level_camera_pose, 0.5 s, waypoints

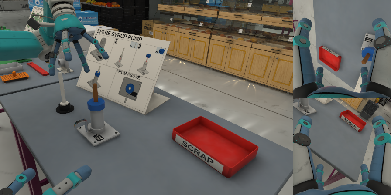R -102 269 193, 44 30 84, 78 34 -53, 126, tips 0 -73 123, 72 0 123, 0 72 123, -72 0 123. L -172 189 565, 33 81 -49, -94 30 -13, 126, tips 0 73 123, 73 0 123, 0 -73 123, -73 0 123. Base. Camera 453, 2 45 89, 100 -4 0
R475567298544530584578534447126t500500500i500500500m500500500r500500500 L457547391533581451406530487126t500500500i500500500m500500500r500500500 B500500500

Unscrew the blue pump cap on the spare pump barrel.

R474567298544530584578534447126 L459550391515595472405522522126
